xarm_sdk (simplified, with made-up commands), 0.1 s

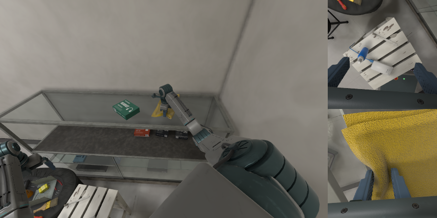R 609 -512 1043, 8 -7 -99, 54 -84 10, 29. L 724 240 991, 0 0 -100, 0 -100 0, 110. Camera 118 -58 1617, 58 -52 -62, -67 -75 0
right.set_servo_cartesian([608.5, -512.0, 1043.4, 174.3, -1.8, 32.7])
right.set_gripper_position(224)
left.set_servo_cartesian([723.6, 239.7, 990.8, -179.9, 0.1, 0.0])
left.set_gripper_position(850)

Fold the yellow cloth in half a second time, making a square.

right.set_servo_cartesian([608.4, -511.5, 1039.7, 174.7, -1.6, 32.7])
right.set_gripper_position(146)
left.set_servo_cartesian([724.1, 239.4, 990.6, -179.9, 0.0, 0.0])
